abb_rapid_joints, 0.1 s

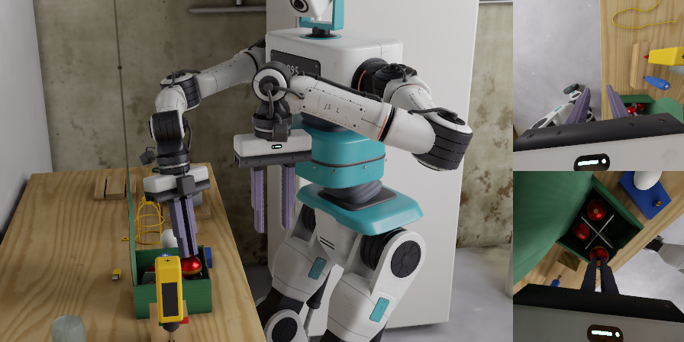R joints 81 -7 -84 57 -95 81 -35, 495 130 126, -3 20 -98, -99 -14 0, 10. L joints 80 65 -62 108 92 -109 -63, 420 340 248, 0 0 -100, 97 -26 0, 40. Torso joints 322. Base. Camera 1025 1291 744, -49 -81 -33, -86 52 -1
T_ROB_R: MoveAbsJ [80.8,-7.0,-84.5,57.3,-94.5,80.7,-34.6], vmax, fine, tool0;
T_ROB_R: g_MoveTo 9.7;
T_ROB_L: MoveAbsJ [79.5,65.0,-62.0,107.6,91.6,-108.9,-63.3], vmax, fine, tool0;
T_ROB_L: g_MoveTo 40.1;
Set_torso [321.6];
Set_base [0.0,0.0,0.0];

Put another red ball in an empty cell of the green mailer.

T_ROB_R: MoveAbsJ [77.5,-7.2,-86.5,56.0,-96.3,77.4,-35.6], vmax, fine, tool0;
T_ROB_R: g_MoveTo 8.8;
T_ROB_L: MoveAbsJ [79.5,65.1,-62.0,107.7,91.6,-108.9,-63.3], vmax, fine, tool0;
